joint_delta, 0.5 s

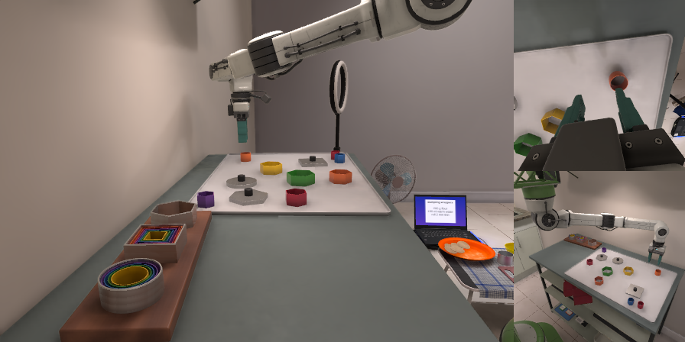R joints 7 76 81 46 -74 -87 -68, 861 -354 96, -1 0 -100, 27 -96 0, 52. Torso joints 435. Base. Camera 446 818 289, 29 -92 -25, -96 -29 -3

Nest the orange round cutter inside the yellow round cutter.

R609487481320507556567500 B500500500
